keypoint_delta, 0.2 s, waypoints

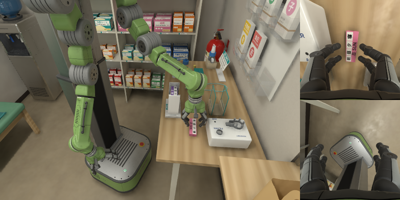R -272 903 512, 26 96 13, -86 29 -42, 126, tips 18 -74 147, 18 74 147, -18 74 147, -18 -74 147. L 207 692 613, 10 100 -2, -98 10 15, 45, tips 18 30 147, 18 -31 147, -18 -31 147, -18 31 147. Base. Camera 1508, -2 66 75, 100 3 0

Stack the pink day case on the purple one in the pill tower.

R500500500t500500500i500500500m500500500r500500500 L499522498507499500493500499t500498500i500502500m500502500r500498500 B500500500
